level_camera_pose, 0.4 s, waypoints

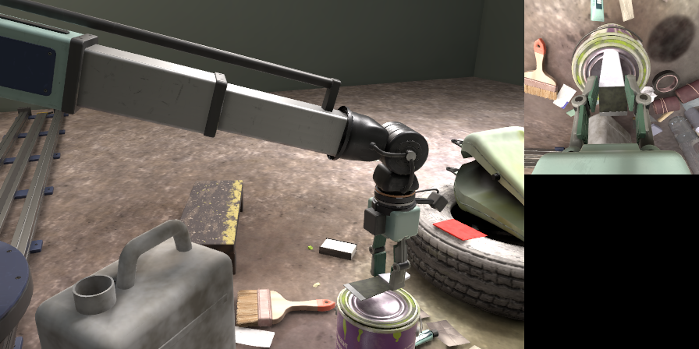R 210 444 699, 0 100 0, 42 0 -91, 37. Base. Camera 654, 0 35 94, 100 1 0
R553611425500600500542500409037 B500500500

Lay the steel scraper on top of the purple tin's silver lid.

R553620425500600500542500409056 B500499500
